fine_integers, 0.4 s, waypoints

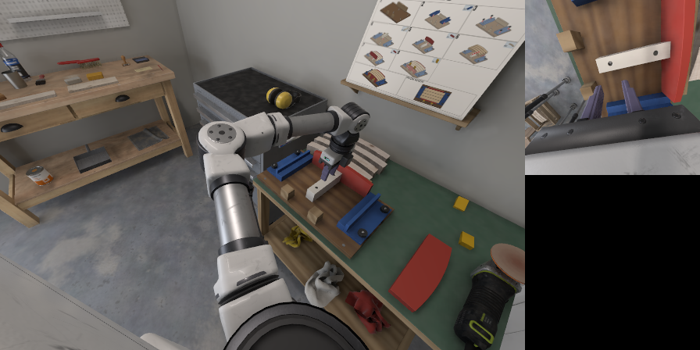R 800 8 162, 4 7 -100, 88 -47 0, 34. Base. Head 22 45. Camera 245 31 662, 66 27 -71, 37 -93 0
80016,840,16186,-26623,-15947,-1062,3365,0,0,0,3839,7842

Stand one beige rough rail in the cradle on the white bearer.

80111,827,16151,-26617,-15949,-1044,3365,1878,316,0,3822,7841
